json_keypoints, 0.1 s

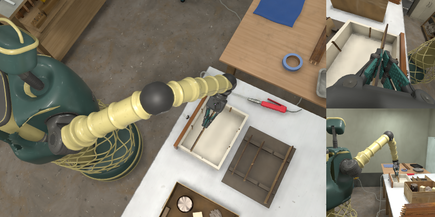R 702 -303 903, -60 -49 -63, -64 77 0, 5. Base. Camera 509 -656 2260, 1 35 -94, 95 -30 -11
{"arm": {"points": [773.7, -244.3, 978.7, 710.2, -313.2, 902.6, 694.1, -293.8, 902.7]}, "base": [0.0, 0.0, 0.000]}

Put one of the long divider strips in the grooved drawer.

{"arm": {"points": [773.9, -244.6, 977.3, 708.7, -311.4, 901.3, 695.9, -296.0, 901.3]}, "base": [-0.1, 0.0, 0.000]}
